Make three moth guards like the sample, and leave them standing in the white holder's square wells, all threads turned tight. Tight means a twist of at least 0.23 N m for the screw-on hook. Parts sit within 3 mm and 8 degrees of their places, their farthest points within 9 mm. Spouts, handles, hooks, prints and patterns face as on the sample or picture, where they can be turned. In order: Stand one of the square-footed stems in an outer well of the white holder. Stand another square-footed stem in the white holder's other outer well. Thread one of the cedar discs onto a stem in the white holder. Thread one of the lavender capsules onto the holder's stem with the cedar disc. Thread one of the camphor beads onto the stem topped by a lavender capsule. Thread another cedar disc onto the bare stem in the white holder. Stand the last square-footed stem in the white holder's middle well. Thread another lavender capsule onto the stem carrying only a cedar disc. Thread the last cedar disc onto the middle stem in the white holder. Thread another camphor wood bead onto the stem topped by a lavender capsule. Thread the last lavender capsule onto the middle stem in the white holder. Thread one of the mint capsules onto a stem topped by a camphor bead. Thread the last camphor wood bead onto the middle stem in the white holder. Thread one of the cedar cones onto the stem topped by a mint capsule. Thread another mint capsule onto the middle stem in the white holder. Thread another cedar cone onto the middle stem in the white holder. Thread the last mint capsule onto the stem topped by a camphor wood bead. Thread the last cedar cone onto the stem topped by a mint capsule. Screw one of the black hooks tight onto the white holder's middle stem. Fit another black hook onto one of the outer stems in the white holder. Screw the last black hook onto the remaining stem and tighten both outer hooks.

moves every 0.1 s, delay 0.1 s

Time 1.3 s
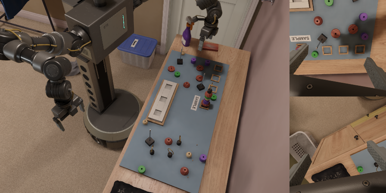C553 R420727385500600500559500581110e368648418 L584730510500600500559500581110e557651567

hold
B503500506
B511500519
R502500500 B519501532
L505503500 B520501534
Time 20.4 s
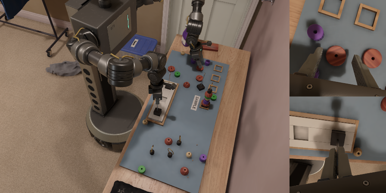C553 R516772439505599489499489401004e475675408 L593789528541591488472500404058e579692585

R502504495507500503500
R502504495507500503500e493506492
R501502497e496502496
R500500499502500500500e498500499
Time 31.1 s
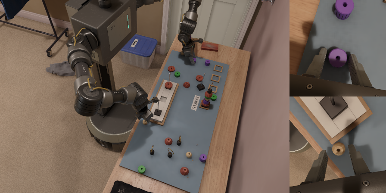C553 R500790424515598514569500428041e443692387 L583797543540591488472500404041e579699596

hold
L500501500500500500495
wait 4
L498495498
L494488493
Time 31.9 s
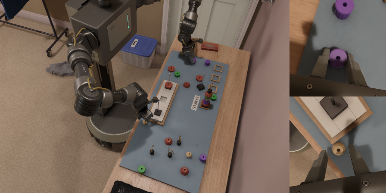C553 R500790424515598514569500428041e443692387 L583796543540591488472500404032e579698596

L485480483
L476475474
L471471468e493469445
L469470466
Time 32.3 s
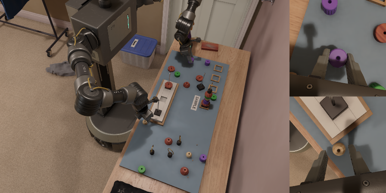C553 R500790424515598514569500428041e443692387 L576788535540591488472499404032e579693586

L468470465e481462441
L468470465e474458443
L469470466e470462449
L468471465e469466457
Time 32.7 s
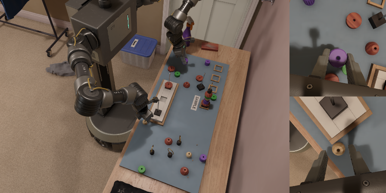C553 R500790424515598514569500428041e443692387 L561774518541591488472500404032e568673557

L468471465e463462460
L468472465e461464464
L468472464e462471469
L467475464
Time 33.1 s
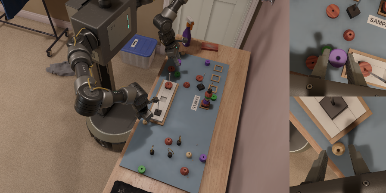C553 R500790424515598514569500428041e443692387 L549763505541591488472500404032e556661544

L468477464
L469481466
L475487472
L481493479
